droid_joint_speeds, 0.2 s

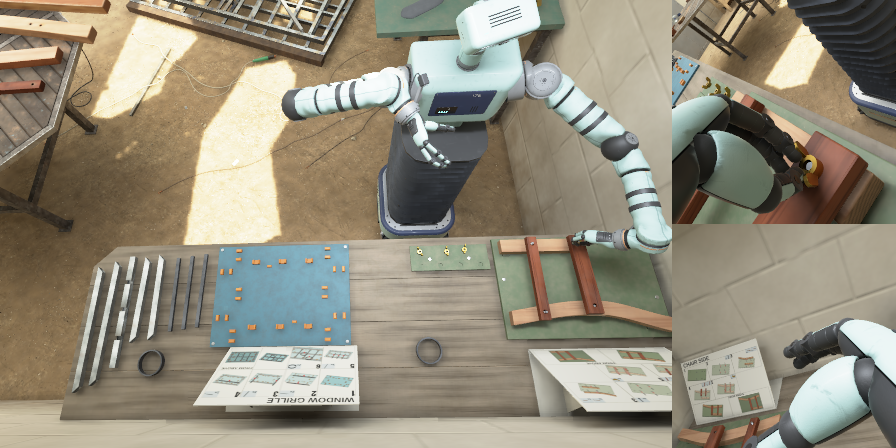R joints 75 90 -16 138 -114 66 -70, 375 -116 1337, 23 91 -34, 97 -25 -1, 81, tips 13 -10 103, 18 89 104, 3 90 105. L joints 61 62 -48 52 156 -122 -64, 512 389 937, 0 0 -100, 32 95 0, 1, tips 13 -37 101, 19 -53 105, 5 -48 103. Torso joints 263. Base. Camera 879 -360 2136, -36 -4 -93, 1 100 -5

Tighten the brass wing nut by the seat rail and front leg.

[-0.01, 0.00, 0.01, 0.00, 0.01, -0.01, -0.01, 0.00, 0.000, 0.000, 0.000, 0.000, 0.000, 0.000, 0.000, 0.000, 0.000, -0.03, 0.15, 0.06, 0.23, -0.01, 0.23, 0.23, 1.00, -0.004, 0.012, 0.006, 0.000, 0.000, 0.000, 0.000, 0.000, 0.000, 0.000, 0.000, 0.000, 0.00]
